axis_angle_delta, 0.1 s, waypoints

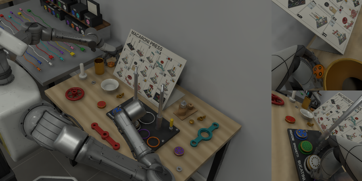R 518 -166 802, 0 0 -100, 77 64 0, 41, tips 14 20 134, 26 77 136, 6 76 135, -12 47 60. L 768 318 776, 0 0 -100, -82 57 0, 41, tips 13 -19 134, 26 -76 135, 7 -77 135, -11 -44 63. Base. Camera -134 -847 1869, 52 53 -67, 73 -68 2

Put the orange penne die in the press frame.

right position: 0.1 0.0 -0.1; rotation: 0.62 0.52 0.59 0.4; gripper: 2.7; thumb: 0.2 2.2 -0.4; index: -0.1 -1.2 -0.2; middle: 0.0 -1.1 -0.3; ring: 0.0 0.0 0.0
left position: 0.0 0.0 -0.2; rotation: 0.44 0.20 0.87 0.8; gripper: 2.7; thumb: 0.2 -2.4 -0.5; index: -0.2 1.2 -0.2; middle: 0.0 1.1 -0.3; ring: 0.0 0.0 -0.2
base: 0.0 0.0 0.0
